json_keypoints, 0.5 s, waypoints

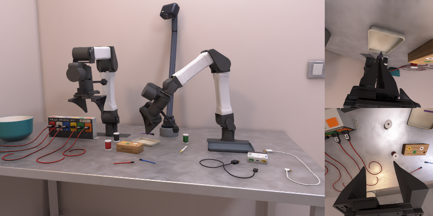R 273 -285 168, -8 3 -100, 2 100 3, 75. L 179 -66 56, -25 -62 -74, 93 -36 -1, 3. Camera 1305 247 342, -97 -21 -15, -21 98 0
{"right": {"points": [282.4, -289.0, 287.6, 272.0, -332.5, 166.6, 273.9, -237.5, 169.6]}, "left": {"points": [209.2, 9.2, 144.5, 189.8, -69.8, 55.5, 168.6, -61.6, 55.8]}}

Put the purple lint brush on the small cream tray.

{"left": {"points": [209.0, 8.9, 118.2, 187.9, -72.1, 31.7, 169.2, -64.9, 31.7]}}
